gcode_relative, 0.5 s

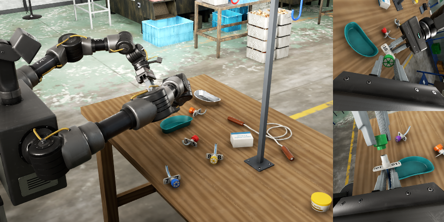R 681 92 926, 0 71 -71, 100 0 0, 13. L 680 155 983, 1 -71 -71, -71 -50 49, 29. Base. Camera -196 -1289 1749, 49 75 -45, 83 -55 -2

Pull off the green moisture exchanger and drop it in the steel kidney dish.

T1 G91 G1 X0.0 Y0.0 Z0.0 A0.0 B0.0 C0.0 S0.0
T2 G91 G1 X0.1 Y9.5 Z9.5 A0.0 B0.0 C0.0 S1.4
